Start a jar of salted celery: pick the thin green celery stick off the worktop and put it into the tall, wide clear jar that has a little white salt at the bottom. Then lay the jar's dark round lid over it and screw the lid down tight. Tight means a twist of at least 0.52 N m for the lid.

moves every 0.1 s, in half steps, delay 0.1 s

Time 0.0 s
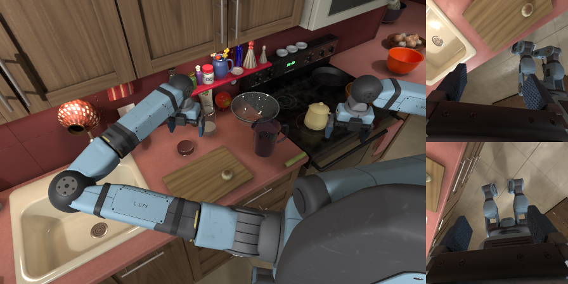C546 R601656402500600500597500477094e698627381 L472660416500600500597500477094e413631337

hold
R500494500 L500496500
R500482500e500482500 L500482500e500482500
R500466500e500466500 L500466500e500464500
R500454500e500456500 L500454500e500458500
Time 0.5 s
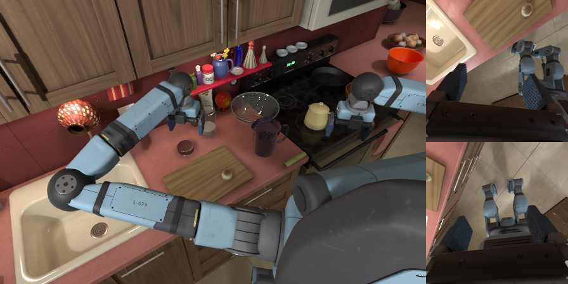C546 R601653402500600500597500477094e698625381 L472657416500600500597500477094e413629337

R502450499e499456498 L502450499e501460502
R500458500e500460500 L500456500e501462502
R500462500e500462500 L498462501e500462500
R500464500e500462500 L500464500e500462500
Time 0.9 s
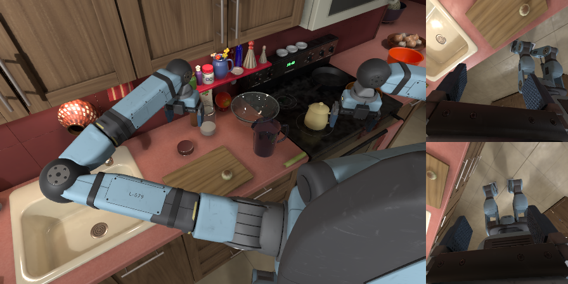C546 R601642402500600500597500477094e698613381 L472646416500600500597500477094e413618337

R500464500e500462500 L500466500e500462500
R500474500e501466502 L500472500e499462498
R500488500 L500486500e499476498
hold
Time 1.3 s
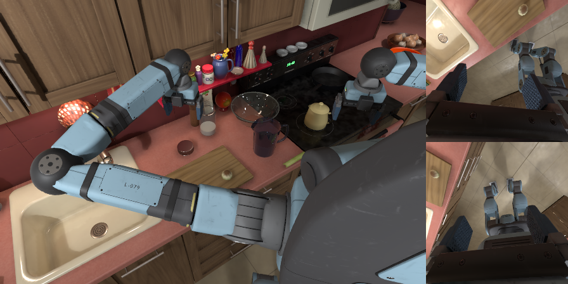C546 R601636402500600500597500477094e698607381 L472640416500600500597500477094e413612337

hold
hold
hold
L503524505498492501460
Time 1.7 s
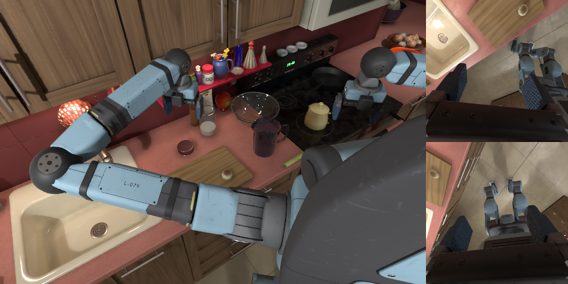C546 R601636402500600500597500477094e698607381 L472640416500600500597500477094e413611337

L502550512497482499460
L503572521496474500460
L504588523496468500460
L505596525495464498481
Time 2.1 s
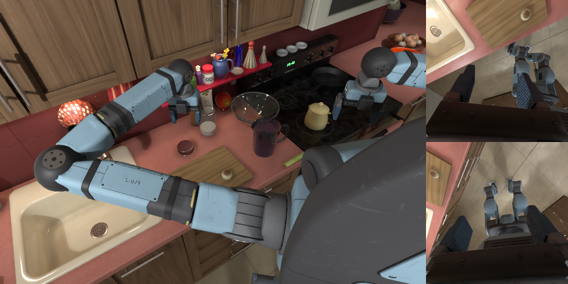C546 R601636402500600500597500477094e698607381 L473653419500600497600500493059e413613340

L507596524495464498500
L509594525496464500500
L516590523495464498500
L529578523494464494500
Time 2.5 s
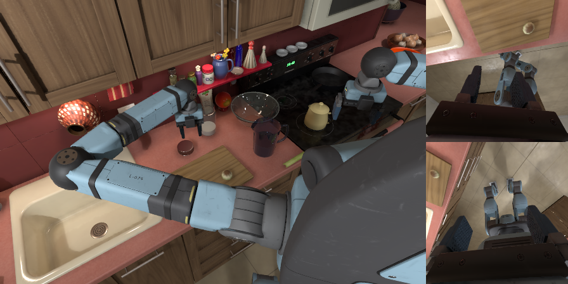C546 R601636402500600500597500477094e698607381 L475674425502600493598500521051e413623348

L542564518493464492500
L558550513494466490500
L569540512493468488500
L575536511492468486500
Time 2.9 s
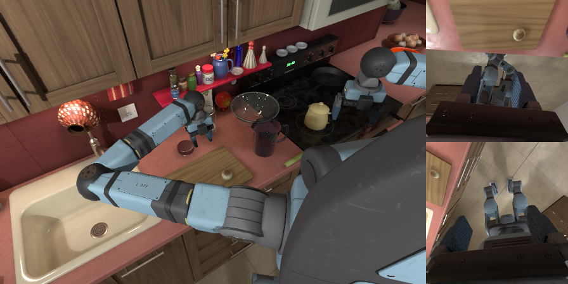C546 R601636402500600500597500477094e698607381 L485688428511599490588495546051e415650356

L577534510493466483500
L577534510493466483500
L575534511494468485500
L573534512492468486500
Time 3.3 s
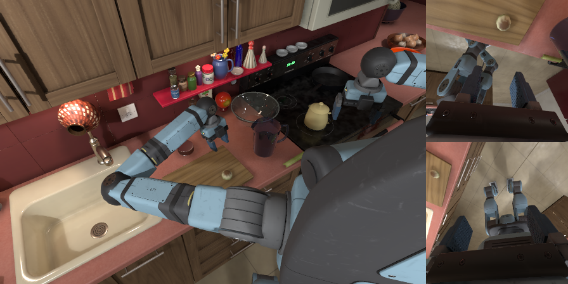C546 R601636402500600500597500477094e698607381 L502696431526596488572489568051e422670364

L575534511491468484500
L575534511493468483500
L574534513494466485500
L574534513494466485500
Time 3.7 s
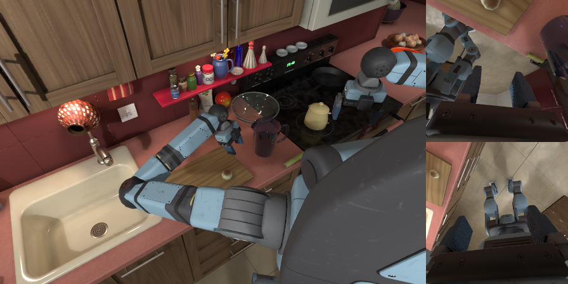C546 R601636402500600500597500477094e698607381 L519703433539592491552486585051e430683369

L573532512493466483500
L573532512493468483500
L573534512494468485500
L574534513492466486500
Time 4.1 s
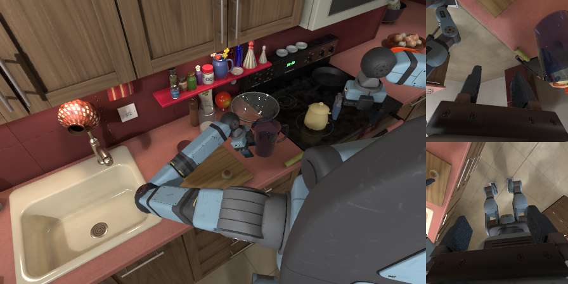C546 R601636402500600500597500477094e698607381 L536711436551586497527487596051e440696371

L574534513492466486500
L573534512494466485500
L571534512493466483500
L572532514493468483500
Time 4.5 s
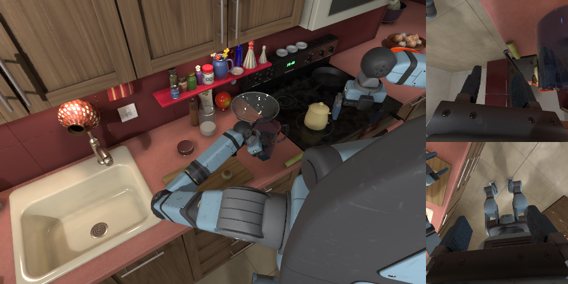C546 R601636402500600500597500477094e698607381 L552718439560580507499492600051e451707372

L572534514494468485500
L568538519496468484500
L564540524499468482500
L557546532504468482500
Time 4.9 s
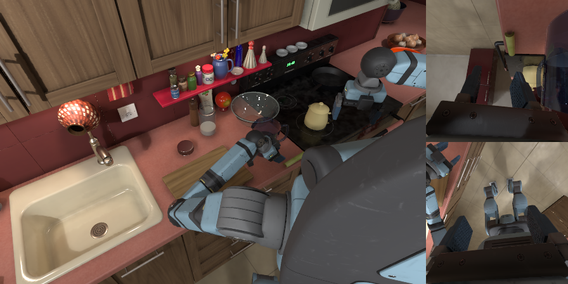C546 R601636402500600500597500477094e698607381 L568726443567572519475499597051e464719370

L552550539507470480500
L548550544510472481500
L542548543510472481500e589554450
L534542536509476483500e597552443
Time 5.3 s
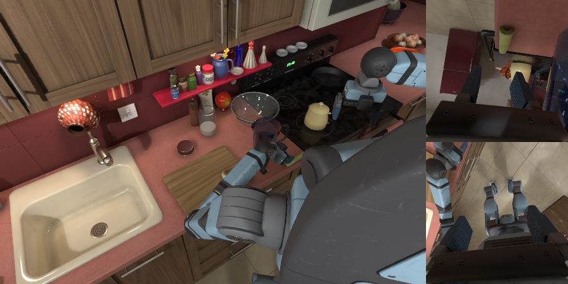C546 R601636402500600500597500477094e698607381 L580737452570561537454500589051e479729364

L526534526509482488500e583538451
L513518515506490494500e549520472
hold
L497502502
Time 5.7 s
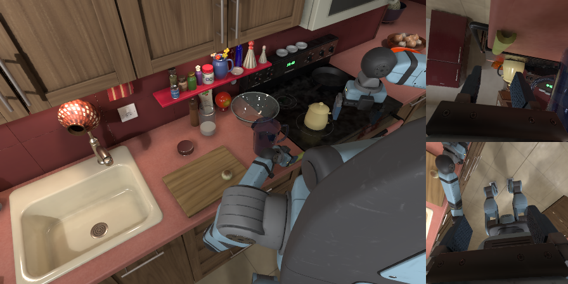C546 R601636402500600500597500477094e698607381 L585743456570553547444500583051e496737354

hold
hold
hold
L500512500
L499522498
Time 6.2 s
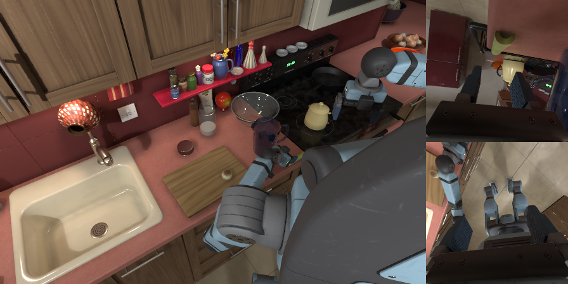C546 R601636402500600500597500477094e698607381 L585743456570553547444500583051e496737354

L499528498
L501532497
L501532497
L500528500
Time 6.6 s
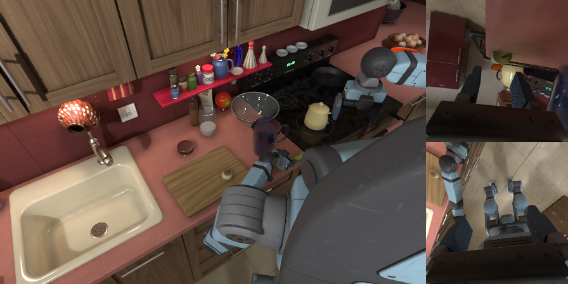C546 R601636402500600500597500477094e698607381 L585750456570553547444500583051e496738352

L500520500
L500514500
hold
hold
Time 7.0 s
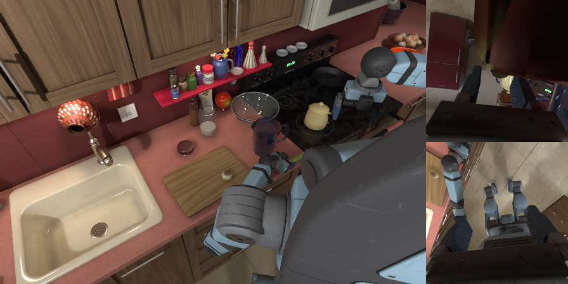C546 R601636402500600500597500477094e698607381 L585754456570553547444500583051e496738351

L500500500500500500460
L500500500500500500460
L500500500500500500460
L500500500500500500474
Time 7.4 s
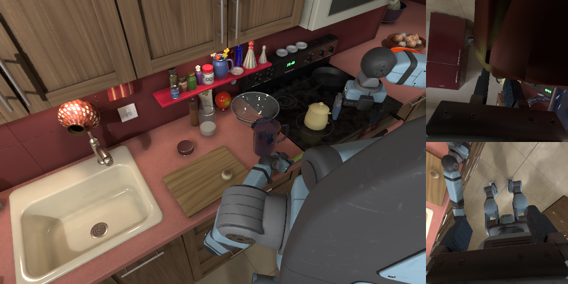C546 R601636402500600500597500477094e698607381 L585754456570553547444500583025e496738351

hold
hold
L496482498
L490464494499502503500e485494506
L476454486500506509500e467490507
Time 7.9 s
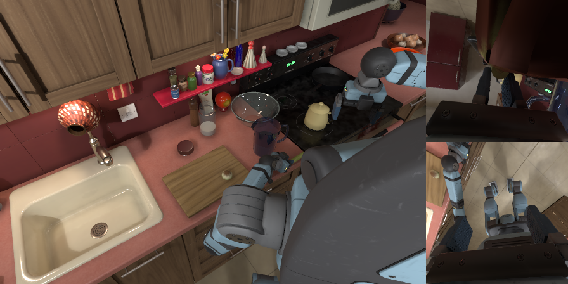C546 R601636402500600500597500477094e698607381 L584752456570553547444500583022e496738351

L460454474501508513500e453490502
L439460461502512520500e431484495
L422466452502516524500e415476493
L415470447501516527500e406468491
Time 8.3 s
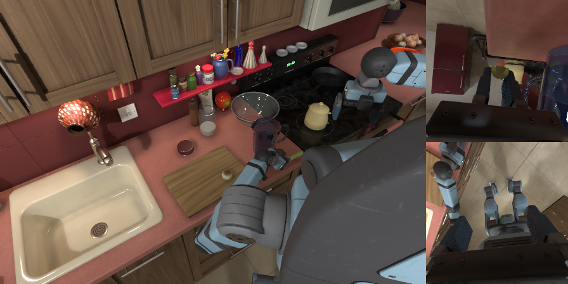C546 R601636402500600500597500477094e698607381 L575743450567560544450493586022e485735352

L411472444501516530500
L408474444501518530500
L408472444501518530500
L408472444502518531500
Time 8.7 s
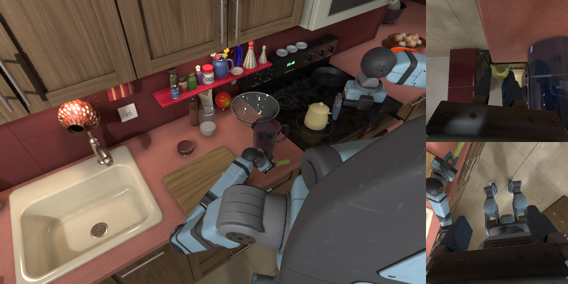C546 R601636402500600500597500477094e698607381 L556736438557573537463483591022e464727349

L408472446502518531500
L413470455501518530500e410426496
L418466473501518530500
L430460503502518531500
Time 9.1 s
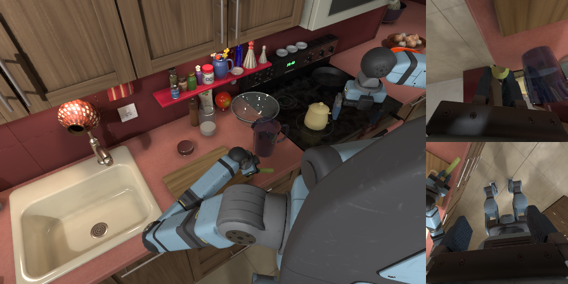C546 R601636402500600500597500477094e698607381 L536729427544584532481474595022e444713346

L443454532502518531500
L454450561501516530500
L459446578501516530500
L463444585502516531500
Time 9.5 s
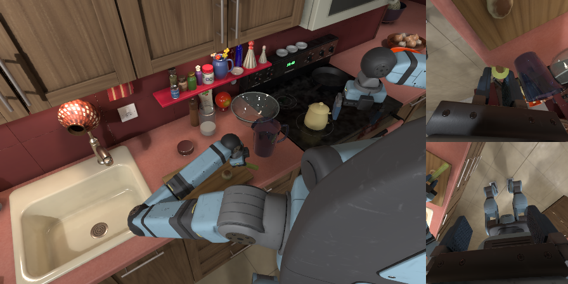C546 R601636402500600500597500477094e698607381 L522718435525593527502471596022e437699361

L463442585503516530500
L463442585502518529500
L463442585502518529500
L464442587503516530500
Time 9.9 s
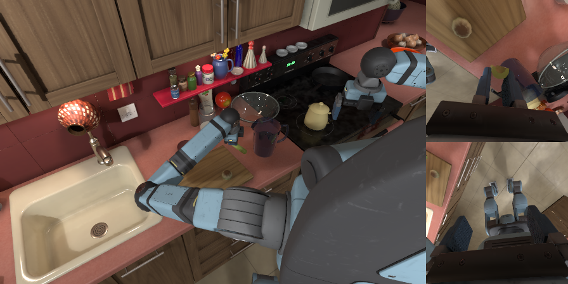C546 R601636402500600500597500477094e698607381 L513705454507596526522473594022e442692378

L464442587503516530500
L464440587503516530500
L463442585503516530500
L464446587503518530500
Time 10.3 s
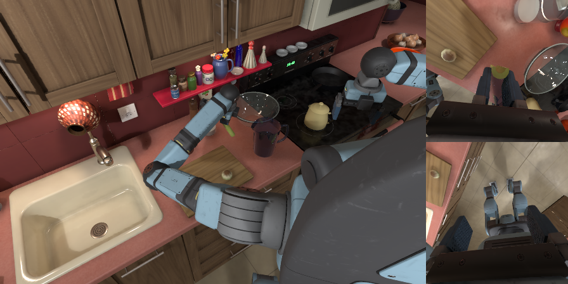C546 R601636402500600500597500477094e698607381 L506694471490596528537478590022e447685390

L463452590503518530500
L463464592503516530500e530454550
L460476596503516530500e529456543
L461488598505518529500
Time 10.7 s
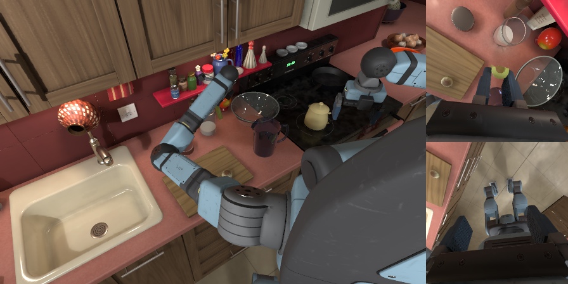C546 R601636402500600500597500477094e698607381 L498683491472591531553487584022e453675401

L464496594504516528500
L469500579504514523500
L477502561504512519500
L489502534
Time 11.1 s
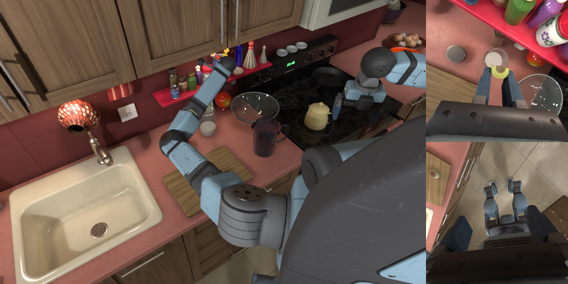C546 R601636402500600500597500477094e698607381 L489681511458583537564498577022e461668409

hold
hold
hold
hold
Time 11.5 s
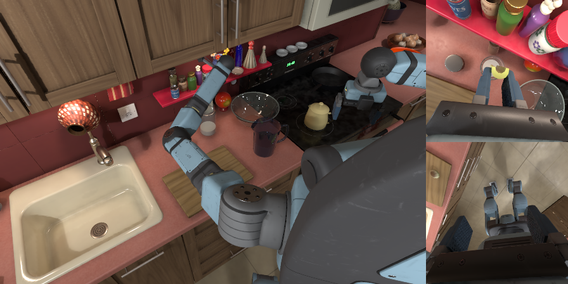C546 R601636402500600500597500477094e698607381 L488681515456581539566500575022e463667411

hold
L500502500
L500504500
hold
hold
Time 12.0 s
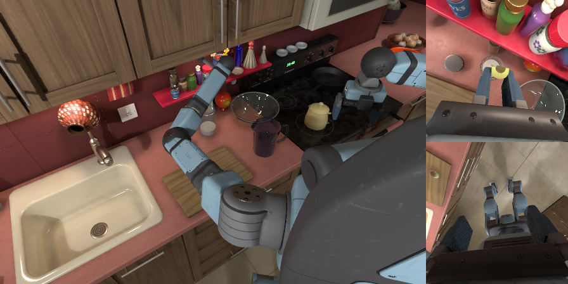C546 R601636402500600500597500477094e698607381 L488682515456581539566500575022e463668411

hold
L498518504494500494500
L494540506489500488500
L490560510483500482500
L486572512480500477500
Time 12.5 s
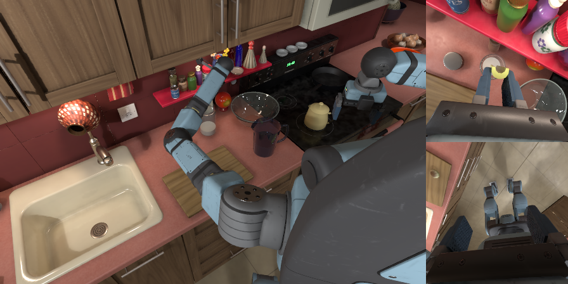C546 R601636402500600500597500477094e698607381 L487686515460585535566500575022e464669411

L485576511479500475500e517510506
L489572509480500477500
L491558508484500479500
L493544508488500484500
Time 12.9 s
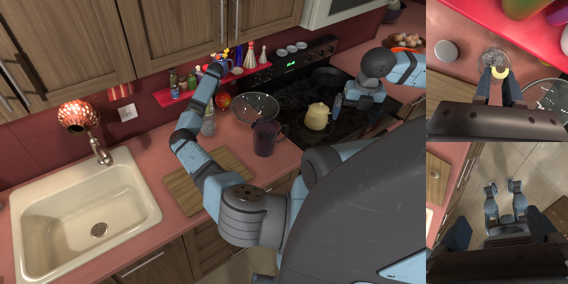C546 R601636402500600500597500477094e698607381 L484702518476595520566500575022e469672413

L495524503493500492500
L500506500
hold
L500500500
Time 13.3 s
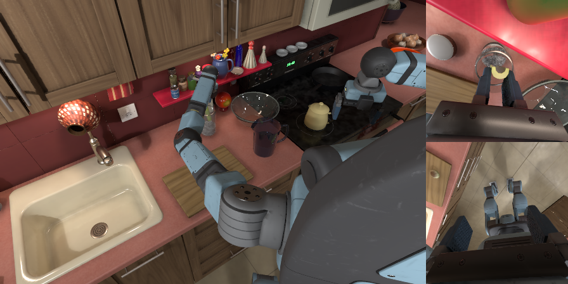C546 R601636402500600500597500477094e698607381 L483709519483597515566500575022e472672414

hold
L500504500
L499510498
L501516497
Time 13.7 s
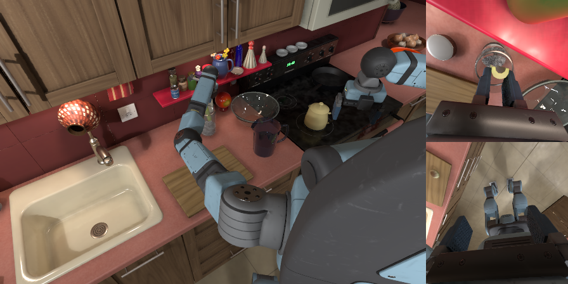C546 R601636402500600500597500477094e698607381 L483709519483597515566500575022e472672414

L501522497
L501526497
L499528498
L500528500
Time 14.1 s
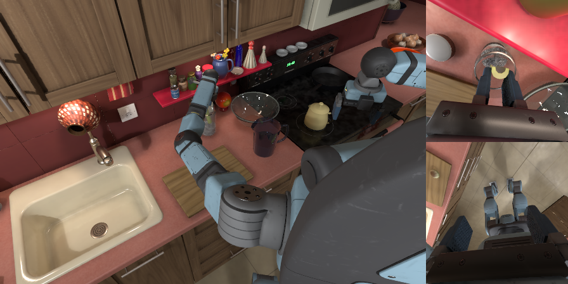C546 R601636402500600500597500477094e698607381 L483714518483597515566500575022e472674413

L500526500
L500520500
L500516500500500500510
L500508500500500500507
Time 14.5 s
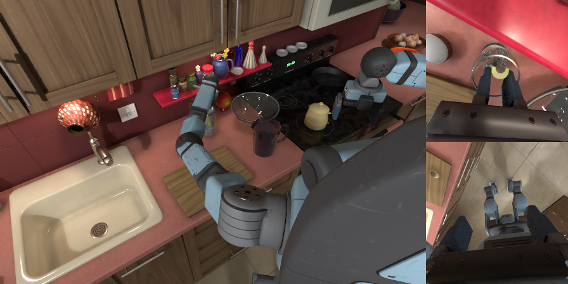C546 R601636402500600500597500477094e698607381 L483720518483597515566500575022e473677413

hold
L500500500
hold
hold
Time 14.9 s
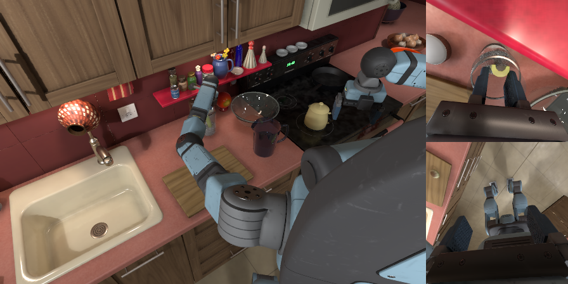C546 R601636402500600500597500477094e698607381 L483720518483597515566500575029e473677413

hold
hold
hold
hold
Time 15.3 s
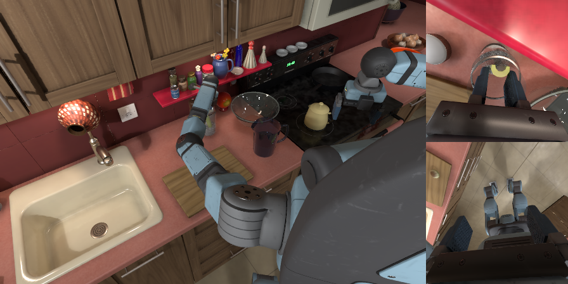C546 R601636402500600500597500477094e698607381 L483720518483597515566500575029e473677413

L500498500
hold
hold
hold
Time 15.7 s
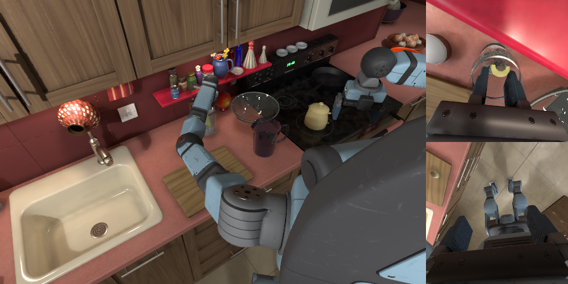C546 R601636402500600500597500477094e698607381 L483720518483597515566500575029e473677413

hold
hold
hold
hold
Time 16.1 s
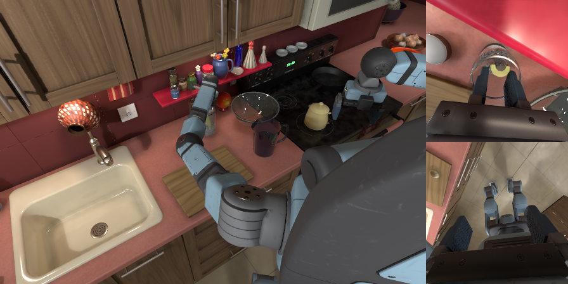C546 R601636402500600500597500477094e698607381 L483720518483597515566500575029e473677413

hold
hold
L503482498
L504464495500502500500
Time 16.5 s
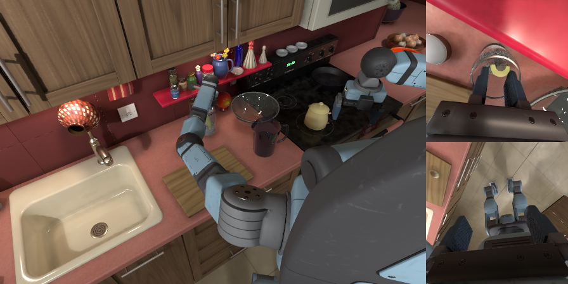C546 R601636402500600500597500477094e698607381 L483720518483597515566500575029e473677413

L506454494496508498500
L506456494495514496500
L503468498493520492500
L500484500491524492540
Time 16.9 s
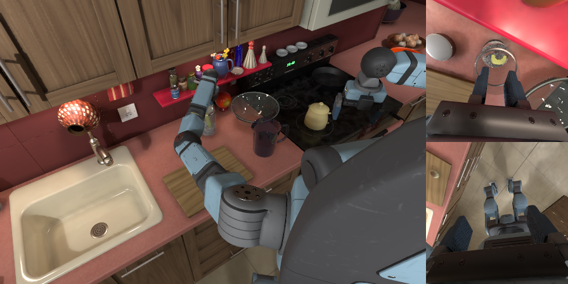C546 R601636402500600500597500477094e698607381 L485711517486598514570500571029e471674413

L498494501493516495540
L501498502496506498540
L500500500500502500540
L500500500500500500532
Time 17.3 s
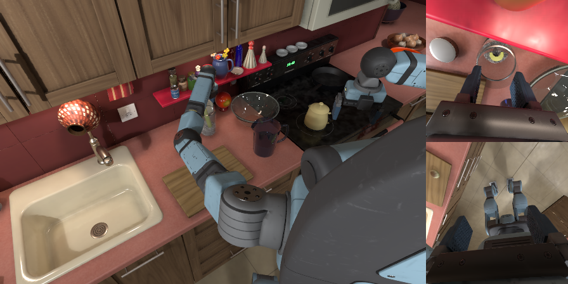C546 R601636402500600500597500477094e698607381 L485709517491599510578500562062e472672414

hold
L500502500
L500512500
L500522500e498502497
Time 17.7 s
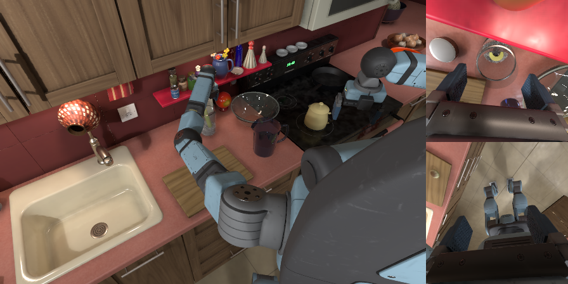C546 R601636402500600500597500477094e698607381 L485709517491599510578500562094e472673414

L500530500
L500534500
L500532500
L500524500
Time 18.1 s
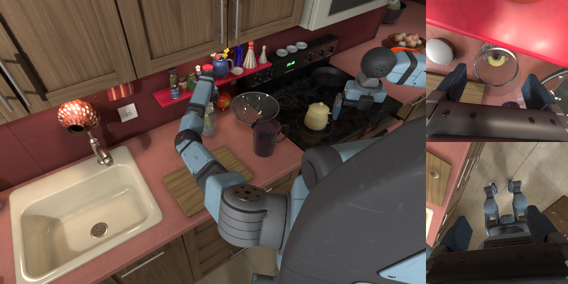C546 R601636402500600500597500477094e698607381 L485715517491599510578500562094e472674414

L500512500
hold
hold
L500500500500500500460
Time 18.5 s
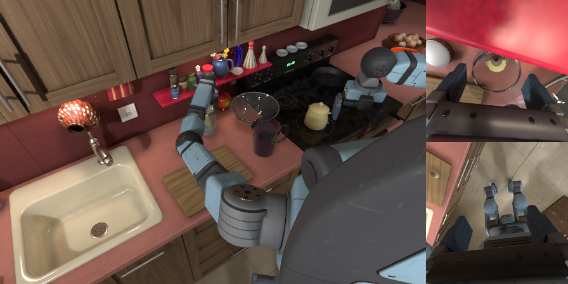C546 R601636402500600500597500477094e698607381 L485719517491599510578500562094e473675414

L500500500500500500460
L500500500500500500460
L500500500500500500490
L500500500500500500490
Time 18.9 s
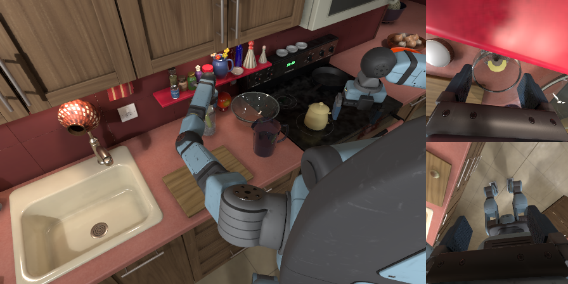C546 R601636402500600500597500477094e698607381 L485719517491599510578500562078e473675414

L500500500500500500490
hold
hold
hold
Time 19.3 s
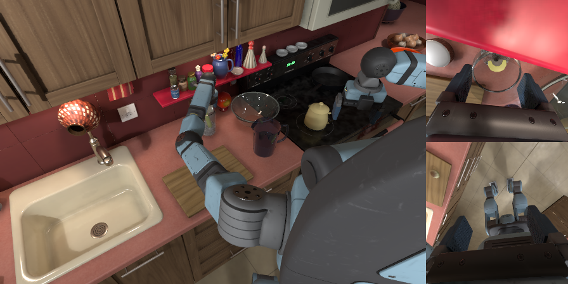C546 R601636402500600500597500477094e698607381 L484719517492599511578500562078e473675413

hold
hold
hold
hold
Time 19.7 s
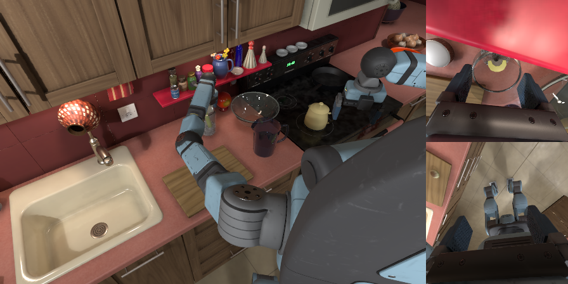C546 R601636402500600500597500477094e698607381 L484719517492599511578500562078e473675413

hold
hold
L501492497
L503484494
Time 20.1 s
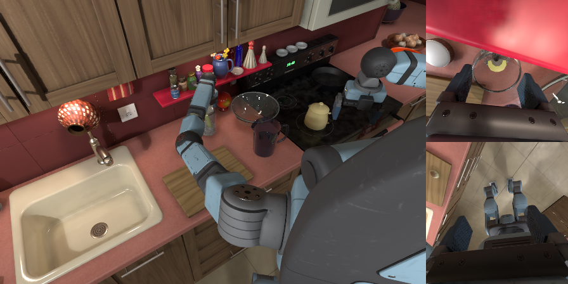C546 R601636402500600500597500477094e698607381 L484719517492599511578500562078e473675413

L510480485
L517482477
L517486474
L513494479
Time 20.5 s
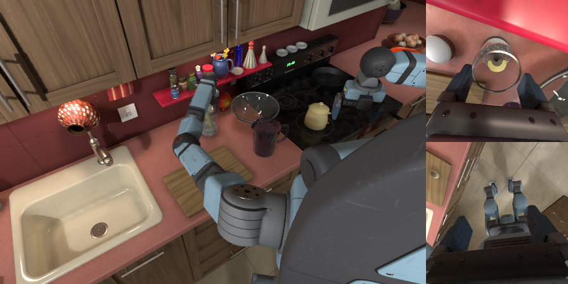C546 R601636402500600500597500477094e698607381 L486717514491599510578500562078e470676411

L507504484
L505506493
L503502498
L501500497
